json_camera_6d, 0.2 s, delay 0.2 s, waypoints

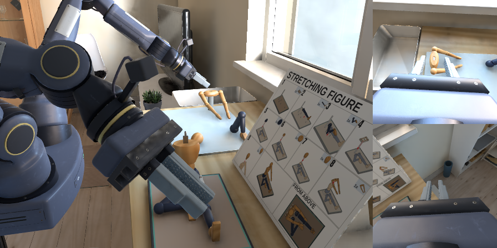R 15 91 395, 73 68 -7, -40 35 -84, 17. L 70 -165 1295, 77 50 40, 19 42 -89, 48. Base. Camera 462, -2 -93 -38
{"right": {"position": [0.015, 0.091, 0.395], "rotation": [0.545, -0.646, -0.534, -0.405, 0.355, -0.843], "gripper": 0.017}, "left": {"position": [0.070, -0.165, 1.295], "rotation": [0.608, -0.761, -0.226, 0.191, 0.416, -0.889], "gripper": 0.048}, "base": [0.000, 0.000, 0.000]}

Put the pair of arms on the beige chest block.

{"right": {"position": [0.015, 0.091, 0.395], "rotation": [0.545, -0.646, -0.534, -0.405, 0.355, -0.843], "gripper": 0.017}, "left": {"position": [0.080, -0.155, 1.299], "rotation": [0.607, -0.761, -0.227, 0.191, 0.417, -0.888], "gripper": 0.048}, "base": [0.000, 0.000, 0.000]}
